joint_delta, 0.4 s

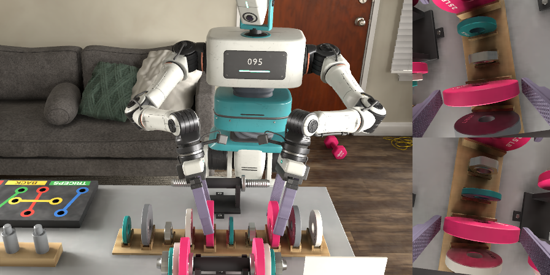R joints 67 22 -53 71 -118 84 -58, 637 -109 73, 28 26 -92, 95 7 31, 128. L joints 72 19 -65 75 -117 81 -39, 625 61 73, 32 -22 -92, -95 -7 -31, 128. Torso joints 312. Base. Camera 1555 -27 752, -90 -8 -43, -9 100 0

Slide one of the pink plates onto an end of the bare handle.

R490489498482488482493500 L491491493481492481494500 B500500500
